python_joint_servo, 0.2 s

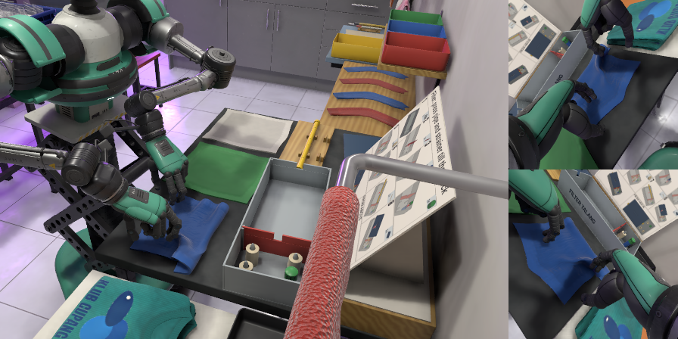R joints 75 88 -78 115 90 -44 -8, 469 -317 60, -1 0 -100, 84 55 -1, 55, tips 15 12 125, 24 82 125, 7 82 125, -9 40 66, -21 39 60. L joints 80 2 -89 101 38 -87 80, 398 -172 47, -4 1 -100, -95 31 4, 55, tips 15 -12 125, 23 -82 125, 6 -82 125, -10 -40 66, -21 -39 59. Torso joints 226. Base. Camera 909 -796 664, -33 75 -57, 90 43 4
right.servo_j([1.316, 1.530, -1.362, 2.007, 1.564, -0.770, -0.134])
right.gripper.move(0.055)
right.move_thumb(0.015, 0.012, 0.125)
right.move_index(0.024, 0.082, 0.125)
right.move_middle(0.007, 0.082, 0.125)
right.move_ring(-0.009, 0.040, 0.066)
right.move_little(-0.021, 0.039, 0.060)
left.servo_j([1.402, 0.036, -1.551, 1.764, 0.670, -1.524, 1.397])
left.gripper.move(0.055)
left.move_thumb(0.015, -0.012, 0.125)
left.move_index(0.023, -0.082, 0.125)
left.move_middle(0.006, -0.082, 0.125)
left.move_ring(-0.010, -0.040, 0.066)
left.move_little(-0.021, -0.039, 0.059)
torso.move(0.226)
base.move(0.000, 0.000, 0.000)

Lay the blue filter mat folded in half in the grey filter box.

right.servo_j([1.292, 1.558, -1.378, 2.065, 1.510, -0.733, -0.076])
left.servo_j([1.407, 0.106, -1.544, 1.789, 0.657, -1.488, 1.365])
left.move_index(0.023, -0.081, 0.126)
left.move_middle(0.006, -0.083, 0.125)
